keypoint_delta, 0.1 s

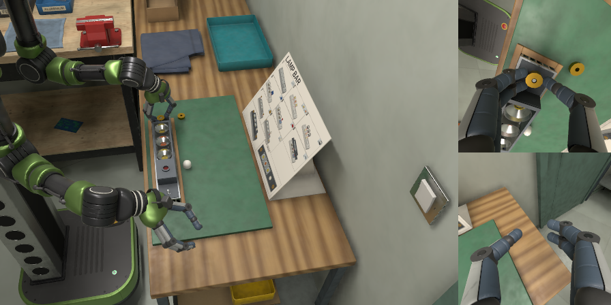R -68 872 509, 77 57 -27, -33 0 -94, 40, tips 0 -29 146, 12 28 147, -12 28 146. L -217 991 1054, 0 100 1, 86 0 51, 23, tips 0 21 144, 12 -20 146, -12 -18 145. Base. Camera 1058, 2 74 67, 100 -3 0

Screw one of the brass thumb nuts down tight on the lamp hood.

R500500500498500496501500504t500500500i500500500m500500500 L500500500504500502496500498t500503502i500502500m500497501 B500500500
